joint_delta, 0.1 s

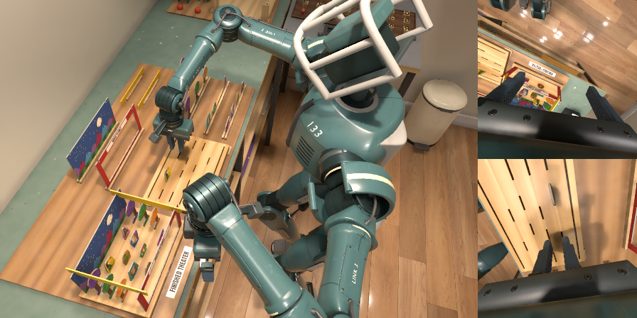R joints 99 26 -108 91 -82 76 -13, 486 -97 110, 0 0 -100, 97 -25 0, 19. L joints 123 71 -92 114 -67 112 -133, 350 327 328, 0 0 -100, 0 100 0, 110. Torso joints 376. Base. Camera 314 617 1046, -2 -58 -81, -100 -1 4

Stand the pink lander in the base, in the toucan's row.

R516591482578488496486500 L500500500500500501500500 B500500500
